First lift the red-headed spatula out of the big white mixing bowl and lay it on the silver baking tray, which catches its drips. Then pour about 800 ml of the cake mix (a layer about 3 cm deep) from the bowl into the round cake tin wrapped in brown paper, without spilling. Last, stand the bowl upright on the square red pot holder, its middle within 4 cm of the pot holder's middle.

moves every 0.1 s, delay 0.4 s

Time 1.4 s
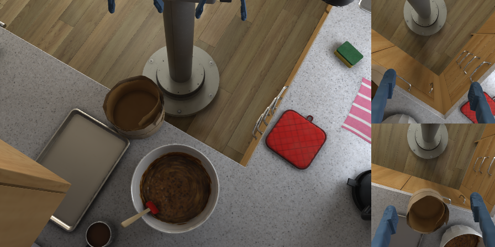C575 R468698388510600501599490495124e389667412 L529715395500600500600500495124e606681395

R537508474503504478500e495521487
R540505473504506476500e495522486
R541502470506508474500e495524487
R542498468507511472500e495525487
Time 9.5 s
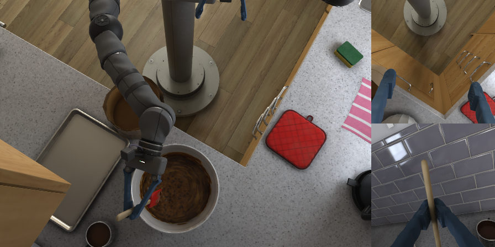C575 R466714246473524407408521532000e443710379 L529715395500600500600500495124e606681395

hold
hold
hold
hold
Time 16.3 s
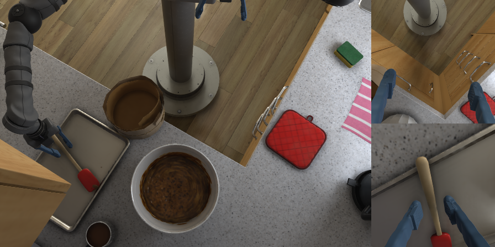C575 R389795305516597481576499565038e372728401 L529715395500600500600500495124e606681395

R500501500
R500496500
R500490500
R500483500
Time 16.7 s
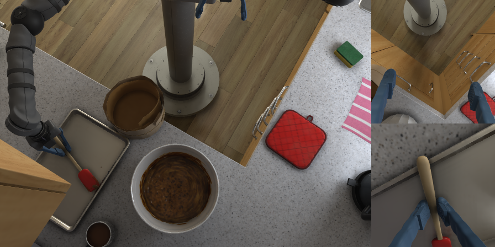C575 R389797305517597481576499565012e373730400 L529715396500600500600500495124e606681395

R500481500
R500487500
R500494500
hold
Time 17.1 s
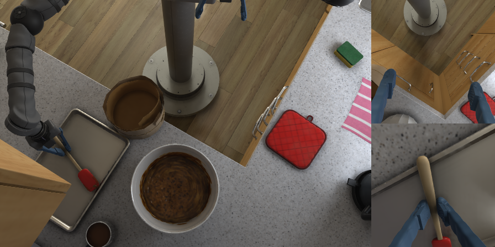C575 R389796305516597481576500565012e373729400 L529715395500600500600500495124e606681395

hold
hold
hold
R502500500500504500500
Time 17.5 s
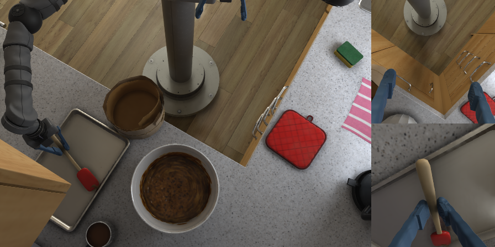C575 R389791305516597481576500565015e373727400 L529715395500600500600500495124e606681395

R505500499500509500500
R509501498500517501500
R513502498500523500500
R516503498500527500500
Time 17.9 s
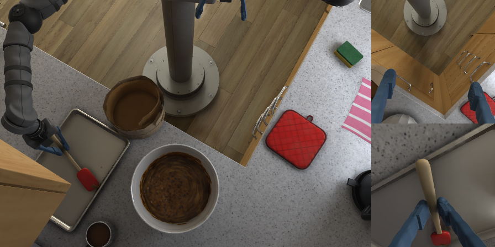C575 R389791305516597481576500565015e373727400 L529715395500600500600500495124e606681395

R517504498500529500500
R516505498500527500500e503492497
R514507499500524500500e504493496
R508510499500518500500
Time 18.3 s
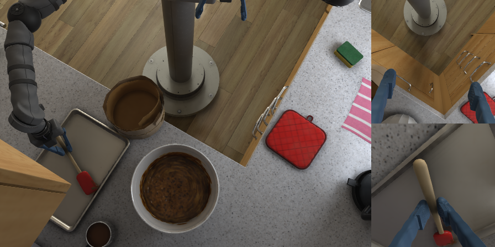C575 R393792304512597478588500548013e372726401 L529715395500600500600500495124e606681395

R504513500500513500500
R502512500500508500500
R501510500500505500528
hold
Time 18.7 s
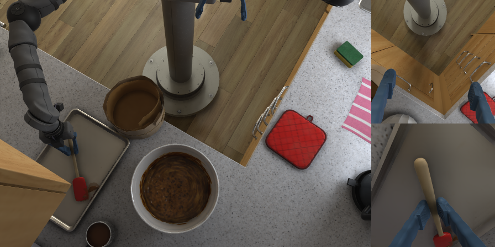C575 R398794303504597476598500518012e373724400 L529715395500600500600500495124e606681395

R500503500500501500500
hold
hold
hold
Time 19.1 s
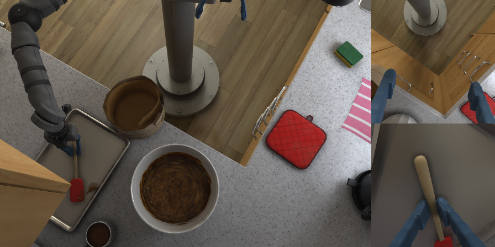C575 R399797303502597475600500508012e374725399 L529715395500600500600500495124e606681395

hold
hold
R501491500499495501500
R503480500498489503500
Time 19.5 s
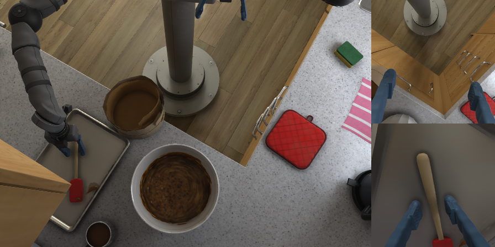C575 R399798303502597475600500508040e374725399 L529715395500600500600500495124e606681395

R510461498495477506500
R517448496493467509500
R526441492491456512500
R533443489490450515505
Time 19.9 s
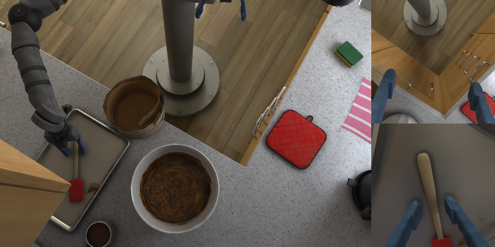C575 R399797303502597475599501511040e374725399 L529715395500600500600500495124e606681395

R539450485489447517500e510485493
R543456483488447519511
R545462481487448521500
R547468480487448523504
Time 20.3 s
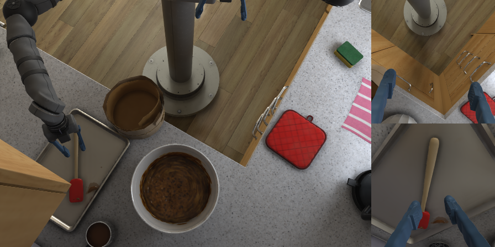C575 R405779302503594467586514548040e372720401 L529715396500600500600500495124e606681395

R548472479486449524500
R548476479486449525500
R548481479485450527500
R548484478485451528500e524501485
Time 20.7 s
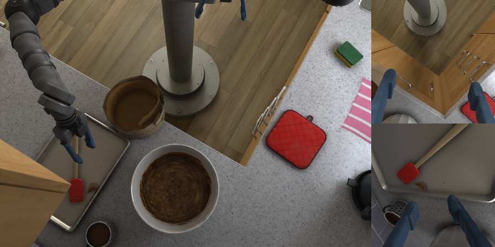C575 R420764296506590457536538585055e376716398 L529715395500600500600500495124e606681395

R547489478484452530500e524502486
R546492478484454530500
R542500481484457530500
R537505483485462528500
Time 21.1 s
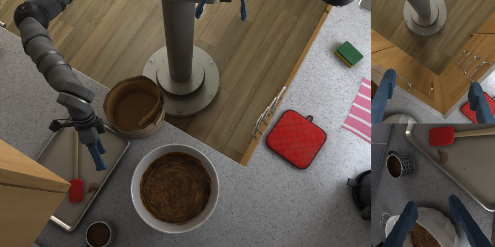C575 R436756289509584447469553579055e384716392 L529715395500600500600500495124e606681395

R527509488488471522500
R518510492492480515500
R509507495495489508500
R504504498
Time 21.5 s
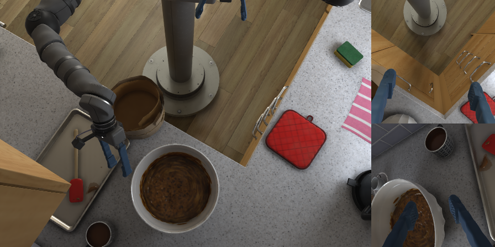C575 R452754281511577438418543538055e392717387 L529715395500600500600500495124e606681395

hold
R500501500500500500500
hold
R500500500
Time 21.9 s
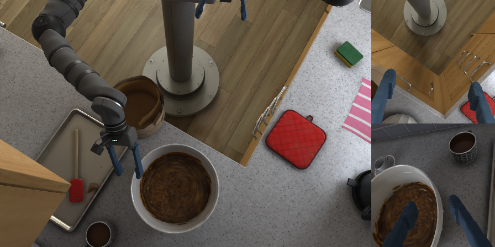C575 R458757278513573433405529514055e396720385 L529715395500600500600500495124e606681395

hold
L498501499501501501500
L496502499501501503500e502503500
L494504498502502504500e503505500
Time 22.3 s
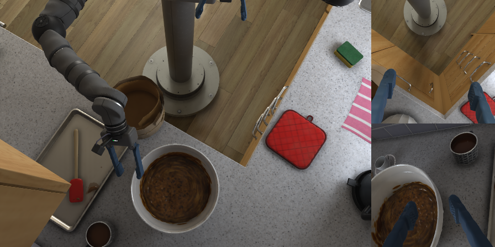C575 R458757278513573433405529513055e396721385 L529715395500600500600500495124e606681395

L491505498503502506500e505506500
L488506497505503508500e505508499
L485506496506503510500e507510500
L482506496507502513500e508512500
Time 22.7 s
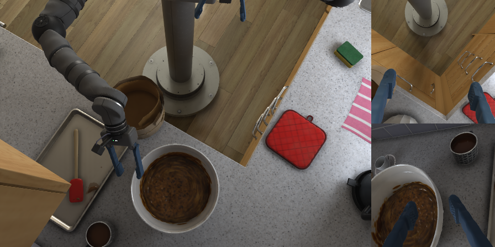C575 R458757278513573433405529513055e396721385 L528715395498600501600502494124e606682395

L479505497508502515500e509513500
L475504497509501517500e510515500
L472502496510500520500e511516501
L468499495511499522500e512518502
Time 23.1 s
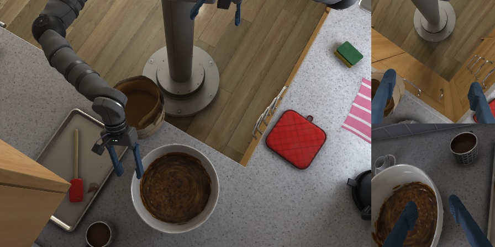C575 R458757279513573433405529513055e396721385 L524717394489599507599512491124e608684395

L466494494512497525500e513519502
L464489491513494527500e514520503
L463484487514491529500e515522504
L464479481515488531500e516523505
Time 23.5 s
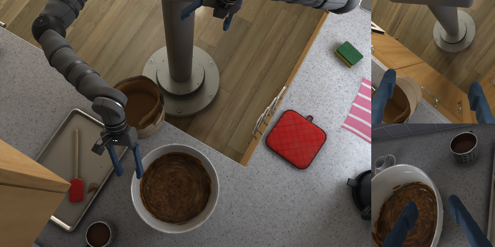C575 R458757279513573433405529513055e396721385 L515719393469593518594533493124e611689395

L466474473517485532500e516523506
L470469464518481533500e516523508
L477465453519478533500e516524509
L485464442520474533500e516524510
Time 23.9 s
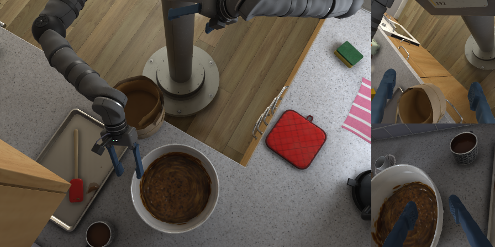C575 R458757279513573433405529513055e396721385 L503715390441576528580560506124e615695395

L495467430521471532500e516524511
L506472418522467530500e516523512
L519479408523465529500e515522513
L532489402524463527500e515521514
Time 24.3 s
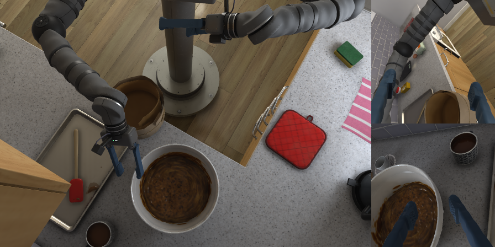C575 R458757279513573433405529513055e396721385 L493704377412542524548580535124e620702397

L546502398524461525500e515521515
L559515398525459522500e514520516
L571530401525458519500
L581543408525458516500
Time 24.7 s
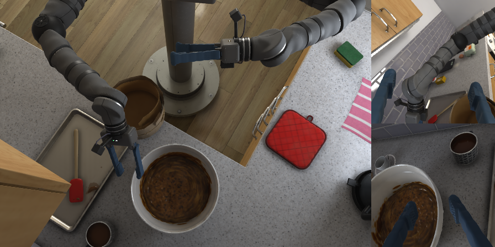C575 R458757279513573433405529513055e396721385 L495695349400506494500575566124e625710401

L589555418525458513500
L590560433524461510500e510511516
L574552455521467506500e508507512
L552540475517475503500e505504508
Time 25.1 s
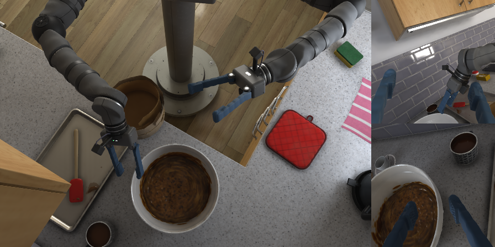C575 R458757279513573433405529513055e396721385 L515701315415490449451548573124e629716406

L534529489514481500500e503501505
L525526496513485498500e502500503
L521527500514488497500e502499503
L517528503514491496500e501499502
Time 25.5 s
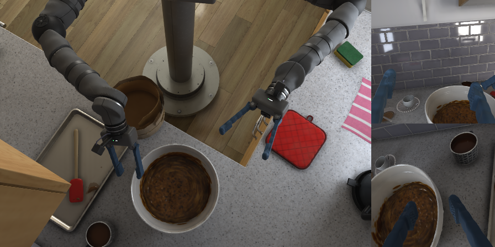C575 R458757278513573433405529513055e396721385 L543719293445501417419523554124e633721411

L514527505513493496500e501499502
L512526506512494496500e501500502
L510523507511495496500
L507520508509496496500
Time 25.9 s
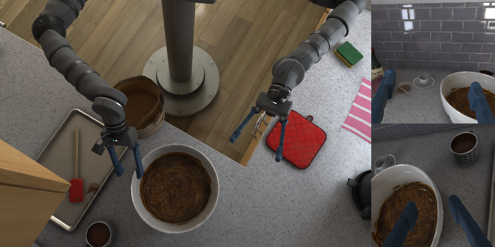C575 R458757279513573433405529513055e396721385 L552728292460515410411517542124e634721413

L505516507508498497500
L504513506506499498500
L503508503504499499500
L501505502502499499500
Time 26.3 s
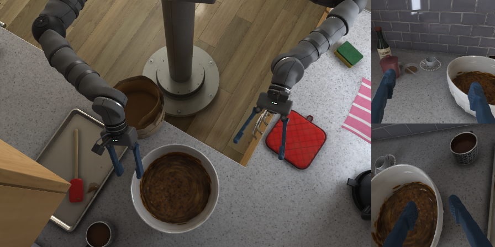C575 R458757279513573433405529513055e396721385 L556737294468530410409515538124e634721413

hold
hold
L500500500
hold
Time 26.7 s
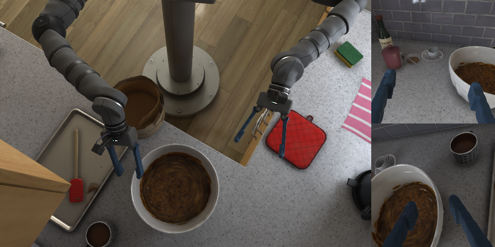C575 R458757279513573433405529513055e396721385 L558741296470536412408515537124e634721414

L500499500500500500483
R500501500 L497500497503500501500
R500501499 L492501493506500502465
R500503498 L483504484512498504500
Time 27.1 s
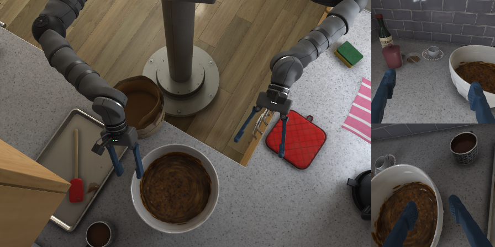C575 R458757279513573433405529513055e396721385 L558742296470537412408515537124e634721414

R500504497 L474507476518497507473
R501506497 L465512469525495509500
R501507496 L461516465529494510485
R501507496 L459521465532492509500
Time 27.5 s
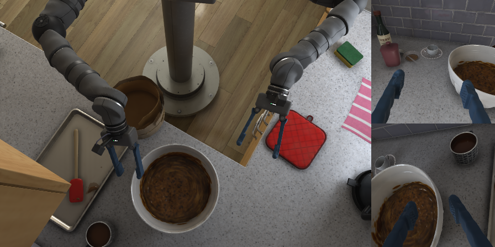C575 R458757278513573433405529513055e396721385 L556742294470540413408512538089e634720412

R501506496 L460525466532490509497
R501507496 L463531469532489508500
R501507496500500500494 L468535472530489506494
R502511496 L474539476525490504500
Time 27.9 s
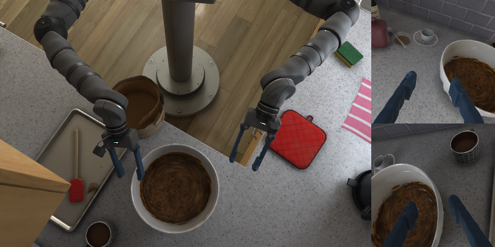C575 R459759277513573433405529513055e397722385 L545746283469560426406492533058e622714397

R503516495500500500488 L479540481518492503493
R504523494 L485540486511495502500
R506530493500500500482 L490540490505497501494
R506534493 L492538492
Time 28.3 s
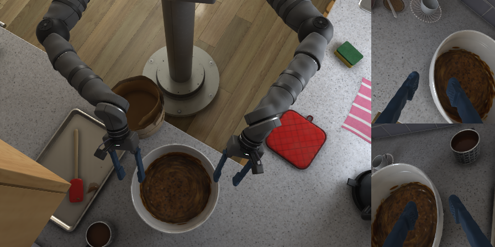C575 R459762276513573433405529514055e398723384 L533757273470581450405474515049e599711378

R506536493500500500497 L493536494
R506532494 L494531495
R505529495 L495528497
R504522497e505508499 L496521498e495508498
